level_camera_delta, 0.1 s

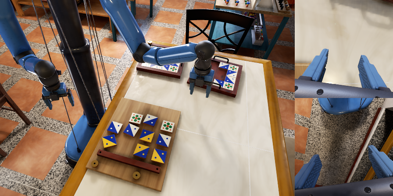R -417 771 649, 0 100 0, 98 0 21, 94. L 244 682 650, 10 99 -5, 92 -11 -38, 61. Base. Camera 1793, 0 74 67, 100 -1 0

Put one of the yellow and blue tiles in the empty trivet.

R500500500500500500500 L462500464497499499500 B500500500
